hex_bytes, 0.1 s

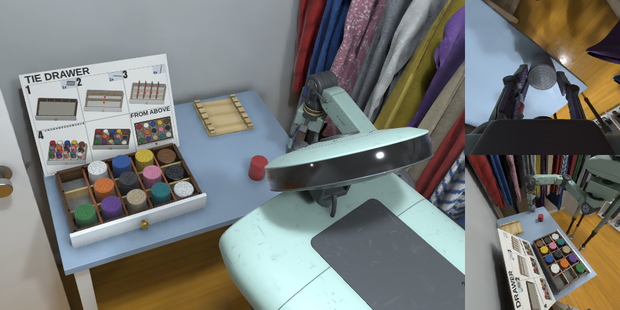R 347 986 1027, 0 100 0, 88 0 -47, 52. Base. Camera 1056, 9 72 69, 99 -12 0

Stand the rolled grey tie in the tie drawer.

8018007A9800800800A16800800800
